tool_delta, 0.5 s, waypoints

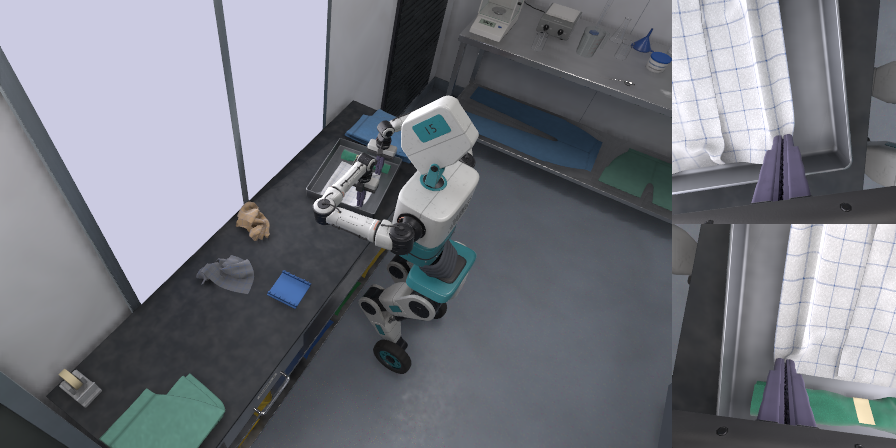R 294 1596 1612, 0 100 0, -91 0 41, 2. L 198 1597 1403, 1 100 0, 91 -1 -41, 2. Base. Camera 1639, 4 78 62, 100 -6 0

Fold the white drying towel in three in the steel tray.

R499535469500500500498 L501465468501499500498
